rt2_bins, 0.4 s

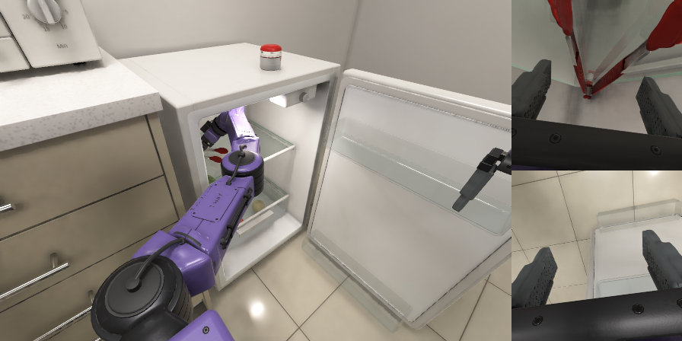R 491 10 273, 0 0 -100, 0 100 0, 94. L 396 795 39, -44 54 -72, -78 -63 1, 94. Camera 104 68 515, 49 62 -62, 79 -62 0

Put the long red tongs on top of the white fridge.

0 128 128 128 128 128 128 0 123 134 119 128 128 128 1
